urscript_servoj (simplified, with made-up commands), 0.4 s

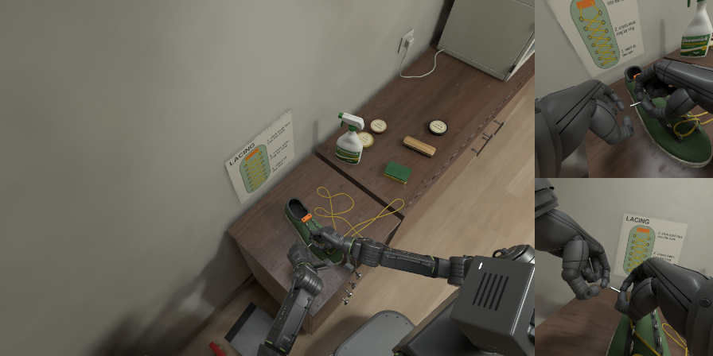R joints 7 11 -41 104 -21 -28 68, 510 51 119, 47 60 -65, 84 -6 55, 0, tips 15 32 90, 16 43 92, 5 36 57, -8 34 51, -18 34 46. L joints 46 49 -72 117 21 -51 84, 497 83 117, 9 -43 -90, -99 3 -11, 5, tips 15 -27 91, 15 -52 92, 5 -37 62, -8 -34 56, -18 -33 50. Torso joints 779. Base. Camera 193 322 1295, 46 -22 -86, -59 -80 -10
right: servoj([0.1306, 0.2006, -0.7070, 1.8227, -0.3684, -0.4884, 1.1783])
right: rq_move(255)
right: set_thumb([0.015, 0.032, 0.090])
right: set_index([0.016, 0.043, 0.092])
right: set_middle([0.005, 0.036, 0.057])
right: set_ring([-0.008, 0.034, 0.051])
right: set_little([-0.018, 0.034, 0.046])
left: servoj([0.7943, 0.8472, -1.2585, 2.0396, 0.3733, -0.8819, 1.4650])
left: rq_move(240)
left: set_thumb([0.015, -0.027, 0.091])
left: set_index([0.015, -0.052, 0.092])
left: set_middle([0.005, -0.037, 0.062])
left: set_ring([-0.008, -0.034, 0.056])
left: set_little([-0.018, -0.033, 0.050])
set_torso([0.779])
set_base([0.000, 0.000, 0.0000])

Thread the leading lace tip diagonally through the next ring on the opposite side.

right: servoj([0.2293, 0.2927, -0.7090, 1.9819, -0.2938, -0.4259, 1.1420])
right: set_thumb([0.015, 0.035, 0.089])
right: set_index([0.017, 0.039, 0.090])
left: servoj([0.6976, 0.9568, -1.2075, 2.1085, 0.2642, -0.6237, 1.4937])
left: set_ring([-0.009, -0.033, 0.056])
left: set_little([-0.018, -0.033, 0.049])
set_base([0.000, 0.000, 0.0002])
